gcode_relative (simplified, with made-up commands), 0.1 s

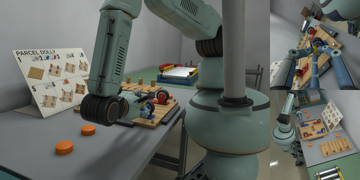R 195 174 889, -1 -97 -24, 0 24 -97, 10, tips 0 -12 145, 13 8 146, -11 7 145. Base. Camera -72 805 1114, 41 -88 -24, -91 -42 2

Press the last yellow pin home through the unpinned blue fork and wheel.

G91 G1 X-0.4 Y1.2 Z-7.2 A0.0 B0.0 C0.0 S41.5
